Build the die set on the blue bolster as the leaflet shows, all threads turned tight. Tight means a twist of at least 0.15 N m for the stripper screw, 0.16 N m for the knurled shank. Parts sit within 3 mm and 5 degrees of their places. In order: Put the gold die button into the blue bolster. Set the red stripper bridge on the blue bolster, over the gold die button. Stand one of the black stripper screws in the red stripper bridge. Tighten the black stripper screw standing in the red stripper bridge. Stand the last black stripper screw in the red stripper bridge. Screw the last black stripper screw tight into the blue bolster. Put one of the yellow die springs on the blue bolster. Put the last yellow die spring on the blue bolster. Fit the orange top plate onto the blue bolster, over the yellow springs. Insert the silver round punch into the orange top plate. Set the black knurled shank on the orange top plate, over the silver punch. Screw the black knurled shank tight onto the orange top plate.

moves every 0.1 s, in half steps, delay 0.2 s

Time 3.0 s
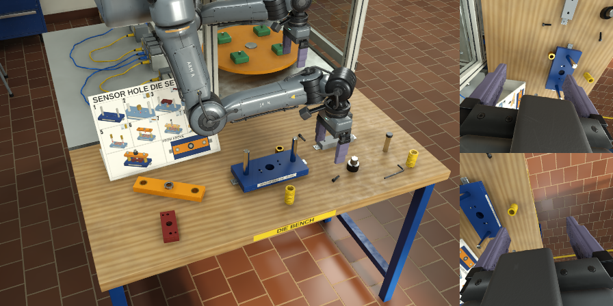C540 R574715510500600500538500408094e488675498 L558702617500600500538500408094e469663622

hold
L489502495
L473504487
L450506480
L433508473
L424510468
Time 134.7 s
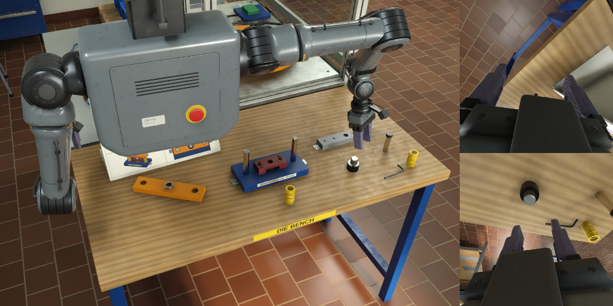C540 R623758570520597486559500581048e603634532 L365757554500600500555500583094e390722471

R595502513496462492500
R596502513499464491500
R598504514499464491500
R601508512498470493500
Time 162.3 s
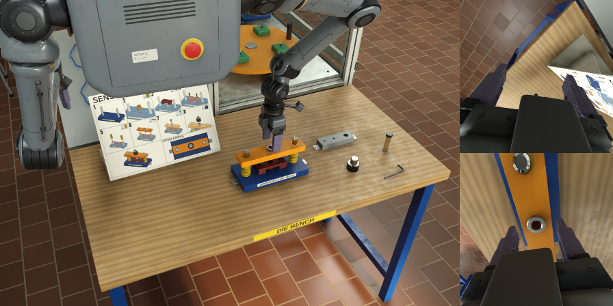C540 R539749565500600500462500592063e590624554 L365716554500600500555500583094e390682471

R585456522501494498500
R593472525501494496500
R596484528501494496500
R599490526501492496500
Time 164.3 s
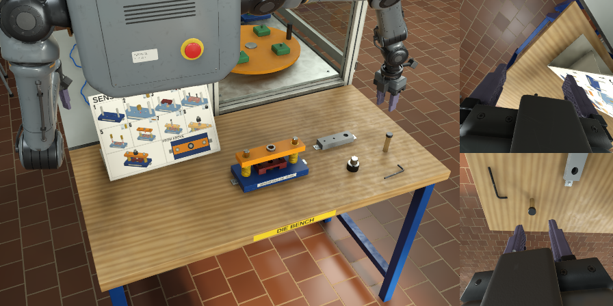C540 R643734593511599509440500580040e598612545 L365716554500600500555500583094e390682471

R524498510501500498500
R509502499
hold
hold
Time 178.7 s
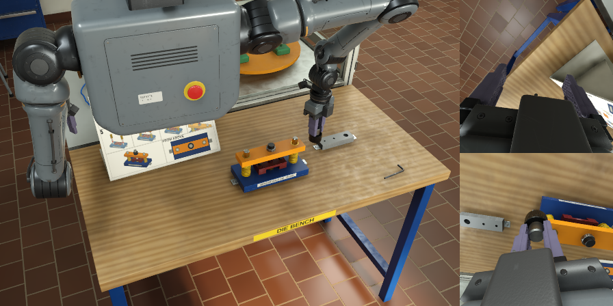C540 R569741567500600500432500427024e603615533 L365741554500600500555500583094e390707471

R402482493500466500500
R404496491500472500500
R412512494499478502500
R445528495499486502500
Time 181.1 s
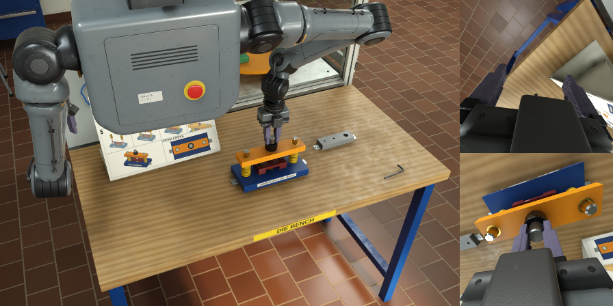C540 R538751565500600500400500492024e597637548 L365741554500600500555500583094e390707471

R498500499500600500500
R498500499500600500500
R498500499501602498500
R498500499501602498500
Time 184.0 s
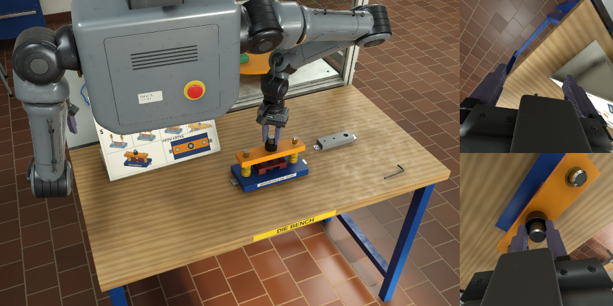C540 R538751565500600500595500470031e597638547 L365741554500600500555500583094e390706471

R501500498500392500500
R502500501500392500500
R502500501500390500500
R500500500500390500500
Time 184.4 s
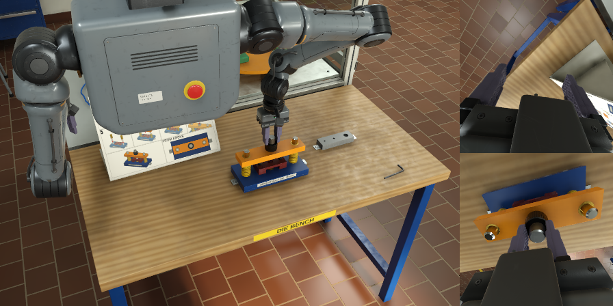C540 R538751565500600500586500552031e597638547 L365741554500600500555500583094e390706471

R498500499500392500500
R500500500500392500500
R500500500500390500500
R500500500500390500500
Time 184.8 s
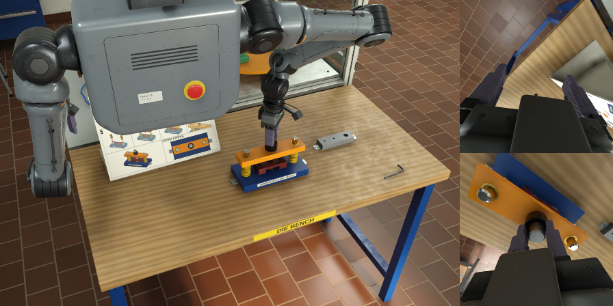C540 R538751565500600500519500598031e597638547 L365741554500600500555500583094e390706471

R500500500500392500500
R500500500500392500500e496496507
R500500500500390500500
R499498502500390500500
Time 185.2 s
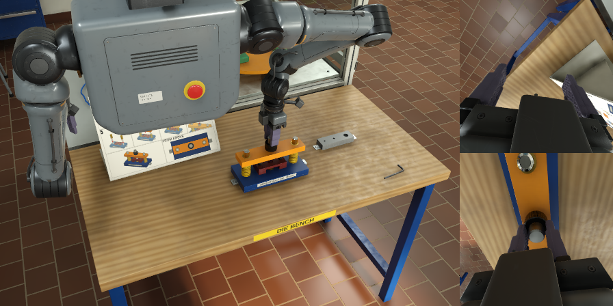C540 R538751565500600500440500580031e597638547 L365741554500600500555500583094e390707471

R501500498498390499500
R500500500500392500500
R499500502500392500500
R500500500500392500500
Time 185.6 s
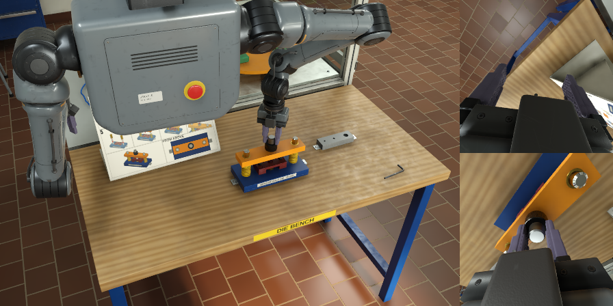C540 R538751565500600500400500508031e597637548 L365741554500600500555500583094e390707471

R500500500500390500500
R500500500500390500500
R500500500500392500500
R500500500498392499500
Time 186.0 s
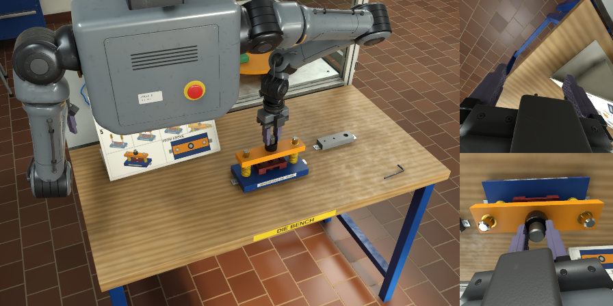C540 R538751565500600500427500432031e597638548 L365741554500600500555500583094e390707471

R500500500498390499500
R500500500500390500500
R501500498500392500500
R500500500500418500500
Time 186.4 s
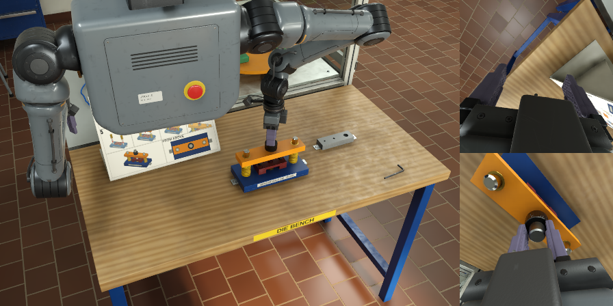C540 R538751565501600500502500400031e596638548 L365741554500600500555500583094e390707471

R499500502500460500500
hold
hold
R500500500500502500469
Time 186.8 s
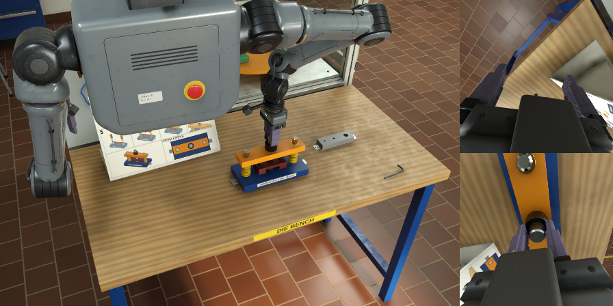C540 R538751565501600500539500408031e597638548 L365741554500600500555500583094e390707471

hold
hold
hold
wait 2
R500500500500508500500
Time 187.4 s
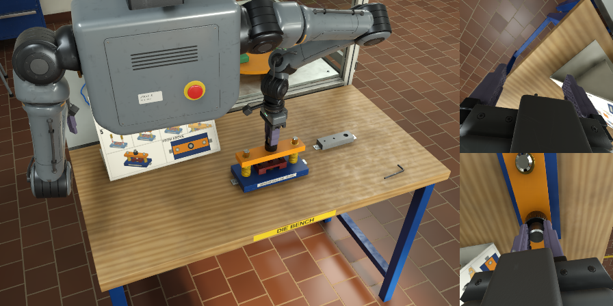C540 R538751565501600500539500408024e597638548 L365741554500600500555500583094e390707471

R500500500500546500500
R500500500500586500500
R500500500500604500500
R499500502502610501500
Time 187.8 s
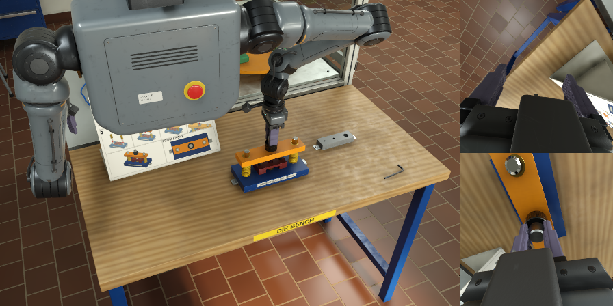C540 R538751565501600500505500400024e597638548 L365741554500600500555500583094e390707471

R499500502502610501500
R499500502502608501500e499494504
R499500502502608501500
R499500502502610501500
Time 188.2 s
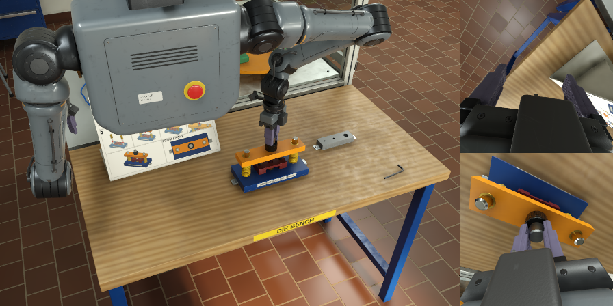C540 R538751565500600499430500429024e596637548 L365741554500600500555500583094e390706471

R499500502503610499500
R499500502503608499500
R499500502503608499500
R499498502501610498500
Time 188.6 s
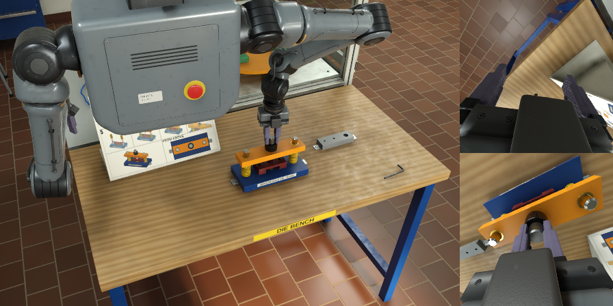C540 R538751565500600500400500505024e597637548 L365741554500600500555500583094e390706471

R500498500500610500500
R500498500500608500500
R499498502501608498500
R499498502501610498500
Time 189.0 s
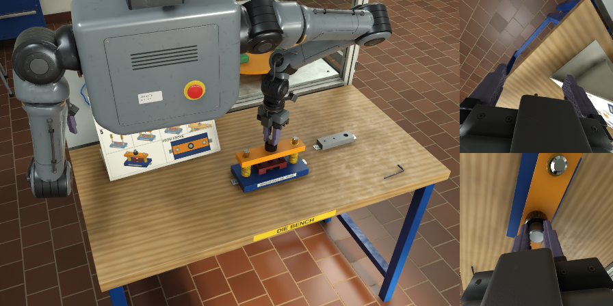C540 R538751565500600500437500577024e597638547 L365741554500600500555500583094e390706471

R499498502500610500500
R499498502502610501500
R500498500502608501500
R499498502500608500500
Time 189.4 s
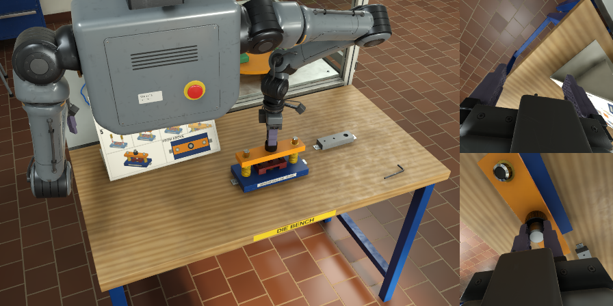C540 R538751565500600500515500599024e597638547 L365741554500600500555500583094e390706471

R499498502500610500500
R500498500503610499500
R500498500503610499500
R500498500500610500500
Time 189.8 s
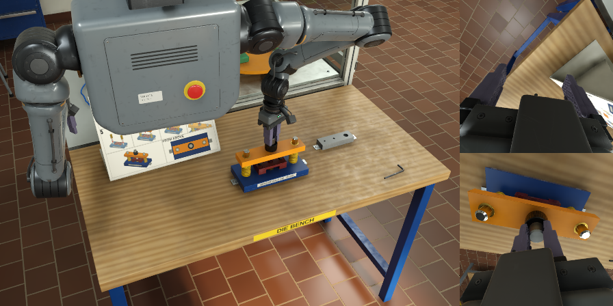C540 R538751565500600500583500555024e597638547 L365741554500600500555500583094e390706471

R500498500500608500500e498494506
R499498502501602498500
R499498502501564498500
hold
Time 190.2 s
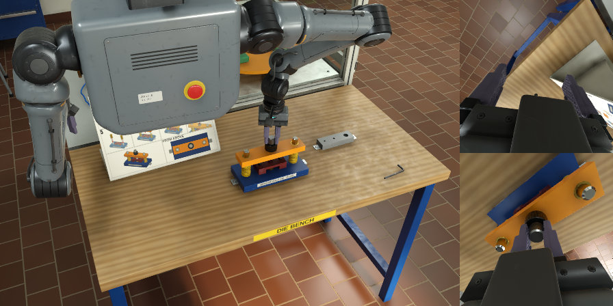C540 R538751565500600499597500477024e597638548 L365741554500600500555500583094e390707471

hold
hold
R500498500500500500510
R500498500500500500507
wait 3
